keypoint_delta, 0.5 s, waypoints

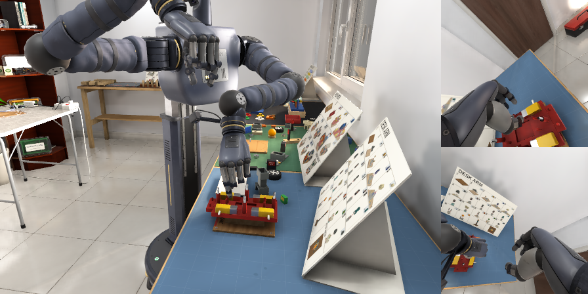R -40 74 641, 0 100 0, 83 0 -56, 16, tips 15 25 124, 15 69 126, 6 44 74, -10 40 66, -22 39 59. L 24 349 679, 9 100 -2, 9 1 100, 16, tips 15 -25 124, 15 -68 126, 6 -43 74, -10 -40 66, -22 -39 59. Base. Camera 1216, 0 33 94, 100 0 0

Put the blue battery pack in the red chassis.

R500500500496500503504500498t500500500i500500500m500500500l500500500 L523322529503499530503499470t500519500i500480500m500500500r500500500l500500500 B500500500
